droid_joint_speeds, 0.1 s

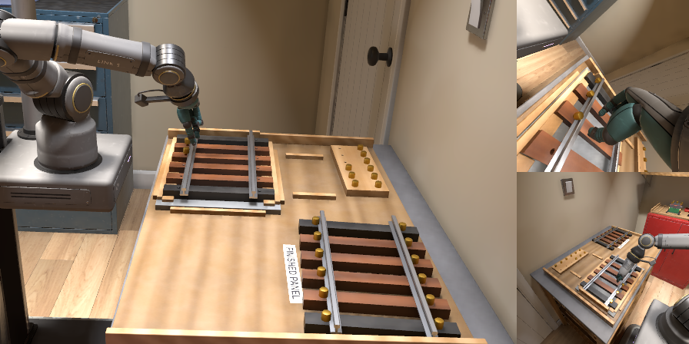R joints 116 54 106 132 -18 54 -85, 349 -35 93, 23 -4 -97, 15 99 0, 15, tips 13 20 104, 13 59 105, 6 38 57. Torso joints 464. Base. Camera 421 -1274 578, 5 91 -41, 100 -3 6

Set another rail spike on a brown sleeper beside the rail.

[-0.90, -0.30, -0.59, -0.63, -0.03, -0.36, 0.28, 0.81, 0.000, 0.000, 0.000, 0.000, 0.000, 0.000, 0.000, 0.000, 0.000, 0.000, 0.000, 0.000, 0.00]
